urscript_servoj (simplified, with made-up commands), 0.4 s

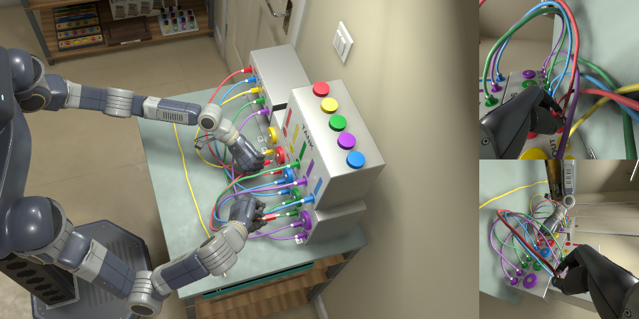R joints 36 51 -15 93 61 -96 -92, 581 -268 1119, 74 -5 -67, 7 100 0, 0, tips 15 38 125, 16 58 126, 7 45 63, -10 43 57, -22 41 51. L joints 10 50 -49 58 58 -42 -87, 688 -7 906, 72 -1 -70, 1 100 0, 0, tips 17 -38 125, 16 -57 127, 7 -45 64, -10 -43 57, -22 -41 52. Torso joints 609. Base. Camera 331 -653 2194, 20 46 -87, 95 -30 6
right: servoj([0.6240, 0.8869, -0.2592, 1.6240, 1.0712, -1.6690, -1.5998])
right: rq_move(255)
right: set_thumb([0.015, 0.038, 0.125])
right: set_index([0.016, 0.058, 0.126])
right: set_middle([0.007, 0.045, 0.063])
right: set_ring([-0.010, 0.043, 0.057])
right: set_little([-0.022, 0.041, 0.051])
left: servoj([0.1802, 0.8664, -0.8511, 1.0036, 1.0056, -0.7273, -1.5200])
left: rq_move(255)
left: set_thumb([0.017, -0.038, 0.125])
left: set_index([0.016, -0.057, 0.127])
left: set_middle([0.007, -0.045, 0.064])
left: set_ring([-0.010, -0.043, 0.057])
left: set_little([-0.022, -0.041, 0.052])
set_torso([0.609])
set_base([0.000, 0.000, 0.0000])

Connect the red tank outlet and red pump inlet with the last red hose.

right: rq_move(254)
right: set_thumb([0.016, 0.046, 0.122])
right: set_index([0.017, 0.048, 0.123])
right: set_little([-0.021, 0.041, 0.052])
left: servoj([0.1506, 0.8953, -0.8392, 0.9460, 1.0344, -0.7142, -1.5459])
left: set_thumb([0.016, -0.048, 0.122])
left: set_index([0.018, -0.046, 0.123])
left: set_little([-0.021, -0.042, 0.052])
